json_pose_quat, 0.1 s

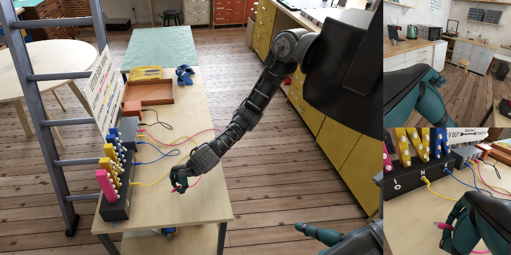R 521 -276 58, 34 16 -93, -3 -98 -18, 0, tips 18 35 106, 19 56 108, 7 45 63, -11 43 56. L 521 133 364, 18 -66 -73, -98 -21 -6, 96, tips 15 12 123, 21 -106 124, 4 -106 125, -13 -107 122. Base. Camera 744 170 812, -42 -62 -66, -81 59 -3
{"right": {"position": [0.521, -0.276, 0.058], "rotation": [0.086, -0.981, 0.033, -0.172], "gripper": 0.000, "thumb": [0.018, 0.035, 0.106], "index": [0.019, 0.056, 0.108], "middle": [0.007, 0.045, 0.063], "ring": [-0.011, 0.043, 0.056]}, "left": {"position": [0.521, 0.133, 0.364], "rotation": [0.210, 0.716, -0.594, 0.301], "gripper": 0.096, "thumb": [0.015, 0.012, 0.123], "index": [0.021, -0.106, 0.124], "middle": [0.004, -0.106, 0.125], "ring": [-0.013, -0.107, 0.122]}, "base": [0.000, 0.000, 0.000]}

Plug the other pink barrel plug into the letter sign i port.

{"right": {"position": [0.575, -0.290, 0.049], "rotation": [0.082, -0.968, 0.151, -0.182], "gripper": 0.001, "thumb": [0.019, 0.045, 0.101], "index": [0.021, 0.047, 0.103], "ring": [-0.010, 0.043, 0.056]}, "left": {"rotation": [0.211, 0.715, -0.594, 0.301]}}
